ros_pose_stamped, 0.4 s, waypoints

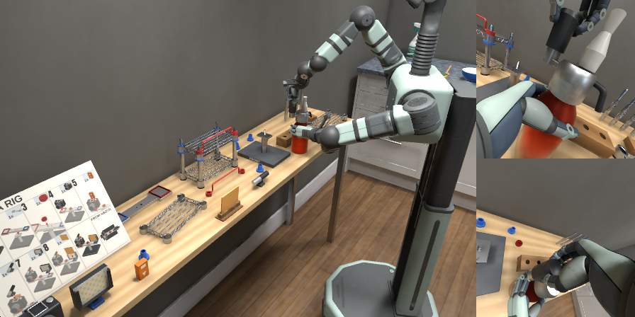R 496 -226 253, 2 0 -100, 34 -94 0, 26, tips 13 20 104, 18 58 105, 3 58 106, -10 52 102. L 450 -265 120, 13 -95 -27, -99 -14 -1, 69, tips 14 1 105, 18 -82 106, 3 -79 107, -10 -82 104. Base. Camera 428 1490 914, 16 -86 -49, -98 -18 1
right_pose: {position: {x: 0.4956, y: -0.2259, z: 0.2529}, orientation: {x: 0.985, y: 0.170, z: 0.008, w: 0.001}}
right_gripper: {position: 0.0259}
right_thumb: {thumb_x: 0.0128, thumb_y: 0.0196, thumb_z: 0.1043}
right_index: {index_x: 0.0176, index_y: 0.0583, index_z: 0.1054}
right_middle: {middle_x: 0.0028, middle_y: 0.0580, middle_z: 0.1056}
right_ring: {ring_x: -0.0102, ring_y: 0.0519, ring_z: 0.1025}
left_pose: {position: {x: 0.4502, y: -0.2648, z: 0.1202}, orientation: {x: 0.598, y: -0.525, z: 0.459, w: 0.395}}
left_gripper: {position: 0.0691}
left_thumb: {thumb_x: 0.0136, thumb_y: 0.0013, thumb_z: 0.1053}
left_index: {index_x: 0.0179, index_y: -0.0817, index_z: 0.1062}
left_middle: {middle_x: 0.0033, middle_y: -0.0792, middle_z: 0.1067}
left_ring: {ring_x: -0.0099, ring_y: -0.0821, ring_z: 0.1044}
base: {forward: 0.0000, left: 0.0000, turn_left: 0.000}

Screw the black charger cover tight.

right_pose: {position: {x: 0.4938, y: -0.2278, z: 0.2523}, orientation: {x: 0.965, y: -0.264, z: 0.008, w: 0.000}}
right_gripper: {position: 0.0114}
right_thumb: {thumb_x: 0.0155, thumb_y: 0.0500, thumb_z: 0.0926}
right_index: {index_x: 0.0170, index_y: 0.0402, index_z: 0.0995}
right_middle: {middle_x: 0.0037, middle_y: 0.0468, middle_z: 0.1015}
left_pose: {position: {x: 0.4500, y: -0.2658, z: 0.1196}, orientation: {x: 0.599, y: -0.524, z: 0.459, w: 0.395}}
left_gripper: {position: 0.0544}
left_thumb: {thumb_x: 0.0130, thumb_y: -0.0345, thumb_z: 0.1042}
left_index: {index_x: 0.0167, index_y: -0.0682, index_z: 0.1084}
left_middle: {middle_x: 0.0043, middle_y: -0.0635, middle_z: 0.1050}
left_ring: {ring_x: -0.0093, ring_y: -0.0745, ring_z: 0.1053}
base: {forward: -0.0001, left: -0.0001, turn_left: 0.000}
